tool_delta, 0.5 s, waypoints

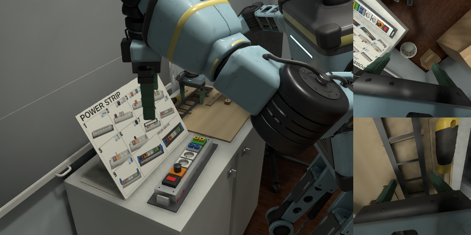R 54 722 1384, 0 100 1, -87 0 49, 87. L -56 294 574, 0 100 0, 1 0 -100, 110. Base. Camera 753, -1 51 86, 100 2 0

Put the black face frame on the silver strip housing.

R500500498500500500474 L500500500 B500500500
